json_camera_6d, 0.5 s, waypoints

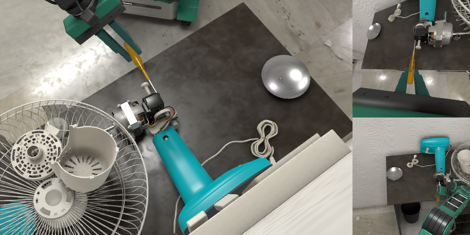R -108 -158 961, 49 44 75, -81 55 20, 19. Camera 901, 0 -35 -94
{"arm": {"position": [-0.108, -0.158, 0.961], "rotation": [0.326, 0.708, -0.626, -0.808, 0.553, 0.204], "gripper": 0.019}}

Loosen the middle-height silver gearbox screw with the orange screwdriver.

{"arm": {"position": [-0.102, -0.158, 0.959], "rotation": [0.570, 0.570, -0.592, -0.820, 0.352, -0.451], "gripper": 0.000}}
